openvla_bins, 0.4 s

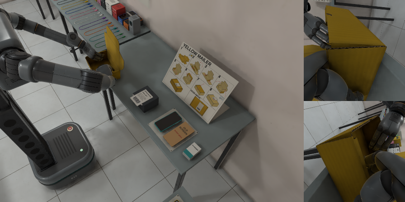R -257 -160 1498, 44 30 85, -59 -62 53, 54, tips 17 18 123, 29 105 123, 6 73 125, -16 85 121. L -366 -311 1624, 63 13 76, -51 -67 54, 5, tips 17 -35 123, 24 -56 124, 6 -57 124, -13 -57 121. Base. Camera 1125, 1 -61 -79

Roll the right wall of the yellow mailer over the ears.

130 130 127 133 132 125 101 128 133 127 128 123 130 128 125 128 128 125 128 128 128 128 128 128 128 0 128 128 128 128 128 128 128 128 128 128 127 128 128 128 128
